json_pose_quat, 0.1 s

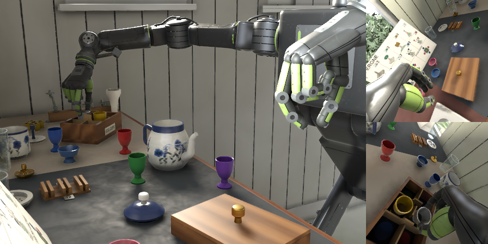R 451 -608 81, -2 -2 -100, 80 60 -2, 22, tips 15 21 124, 15 70 125, 6 45 63, -10 42 56, -22 41 51. L 523 275 232, 0 0 -100, -76 65 0, 13, tips 15 -33 125, 24 -60 125, 6 -61 126, -10 -40 66, -21 -39 60. Base. Camera 982 597 363, -59 -77 -25, -79 61 -1
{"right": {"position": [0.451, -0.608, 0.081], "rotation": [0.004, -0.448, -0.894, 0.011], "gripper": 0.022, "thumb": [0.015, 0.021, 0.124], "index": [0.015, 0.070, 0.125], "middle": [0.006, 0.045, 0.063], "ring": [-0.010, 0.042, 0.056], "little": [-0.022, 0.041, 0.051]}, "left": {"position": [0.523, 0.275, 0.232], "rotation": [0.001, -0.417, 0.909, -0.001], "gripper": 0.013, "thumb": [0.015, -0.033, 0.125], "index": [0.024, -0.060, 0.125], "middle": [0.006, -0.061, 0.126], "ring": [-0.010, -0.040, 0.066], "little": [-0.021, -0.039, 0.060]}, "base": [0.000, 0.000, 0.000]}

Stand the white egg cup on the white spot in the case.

{"right": {"position": [0.450, -0.608, 0.079], "gripper": 0.006, "thumb": [0.015, 0.029, 0.123], "index": [0.016, 0.062, 0.124], "ring": [-0.010, 0.042, 0.057], "little": [-0.021, 0.041, 0.051]}, "left": {"rotation": [0.001, -0.417, 0.909, -0.002], "thumb": [0.015, -0.032, 0.125], "index": [0.024, -0.061, 0.125]}}
